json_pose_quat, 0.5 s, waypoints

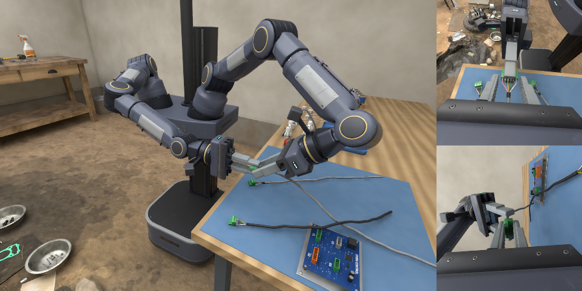R 407 481 120, 6 100 0, 0 0 -100, 14. L 408 498 123, -4 -76 -65, -100 5 -1, 40. Camera 858 589 424, -80 -38 -47, -44 90 3
{"right": {"position": [0.407, 0.481, 0.120], "rotation": [0.708, -0.705, 0.021, -0.019], "gripper": 0.014}, "left": {"position": [0.408, 0.498, 0.123], "rotation": [0.302, 0.624, -0.659, 0.291], "gripper": 0.040}}

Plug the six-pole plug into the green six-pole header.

{"right": {"rotation": [0.711, -0.703, 0.021, -0.019], "gripper": 0.034}, "left": {"gripper": 0.000}}
